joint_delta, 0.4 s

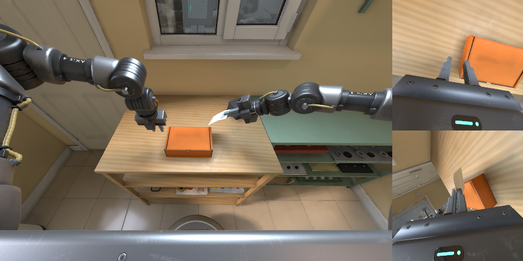R joints 97 49 -113 109 -18 5 -2, 583 -147 176, 34 74 -58, -29 -50 -81, 0. L joints 108 25 -111 115 -71 -5 -2, 521 176 141, 24 0 -97, -1 -100 0, 28. Torso joints 727. Base. Head 0 50. Camera 127 0 599, 64 0 -77, 0 -100 0

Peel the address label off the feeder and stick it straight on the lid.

R459409518487538548437501 L499500499500501499499500 B500500500 E501500
